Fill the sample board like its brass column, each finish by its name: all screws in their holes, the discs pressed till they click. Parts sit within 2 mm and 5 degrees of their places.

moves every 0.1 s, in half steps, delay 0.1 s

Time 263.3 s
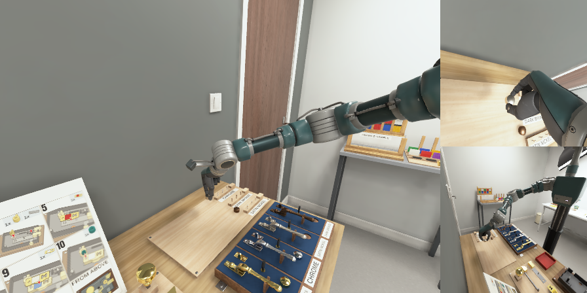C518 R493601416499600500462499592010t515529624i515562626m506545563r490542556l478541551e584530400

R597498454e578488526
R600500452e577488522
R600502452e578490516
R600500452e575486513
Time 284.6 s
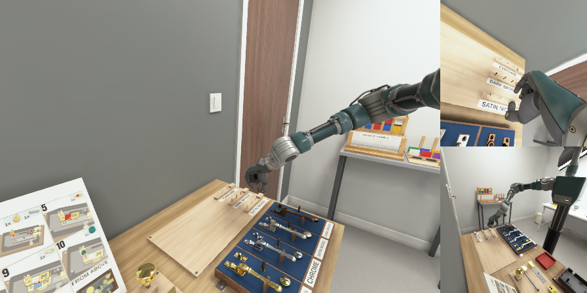C518 R531602430503600502434500575010t518530607i517566608m506543574r490540566l478539560e621517408

R406498540503484500500t499495499i500496499m500500499l501500499
R407498538503484500500t500498500i500498500m500500501l501500500e418518497
R408502536503484500500t500501500i500499500m500500501e410514494
R413510535503484500500t500503499i500498499m500501500l500500499
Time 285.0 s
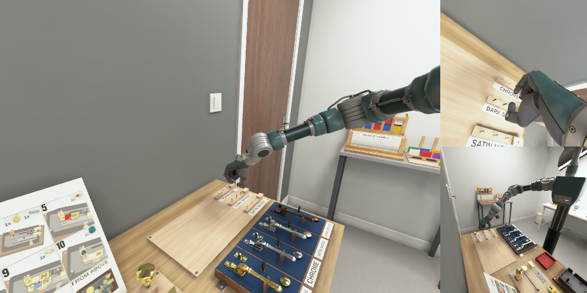C518 R511603439503600503426500567010t517528607i518563608m506543574r490540566l479539560e603521407

R428526528503486500500t500502500i500499500m500501500l500501500
R447538520503490500500t500501500
R470542511t500503499i500497499m500500499r500500499l500500499
R490538503501498502500t500501500i500499500m500499500r500500501l500499500
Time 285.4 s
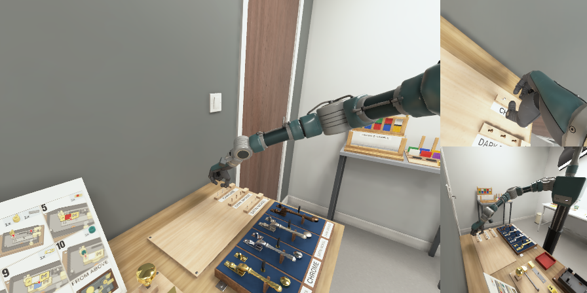C518 R498610444503600504421500561007t517531606i518562608m506544574r490540565l479539559e588527403

R499522498i500501500m500500501
R502508496i500501501m500500501r500500501l500500501
Ri500501500
hold
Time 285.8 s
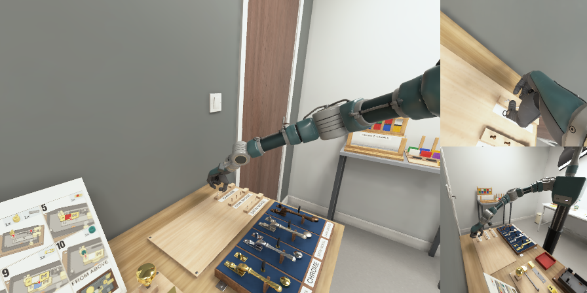C518 R498613445502600504421499561007t517531606i518563608m506544574r490540566l478539560e587528401

hold
hold
hold
R505496496
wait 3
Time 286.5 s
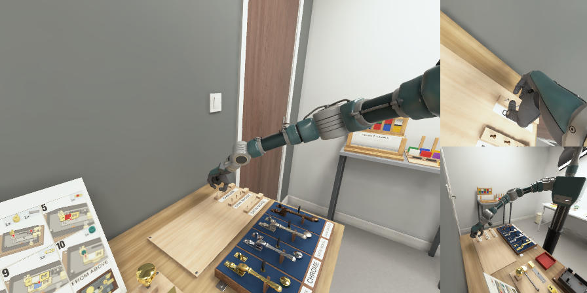C518 R498613445502600504421499561007t517531606i518563608m506544574r490540566l478539560e587528402

R501508494
R501518494
R501520494
R499516496
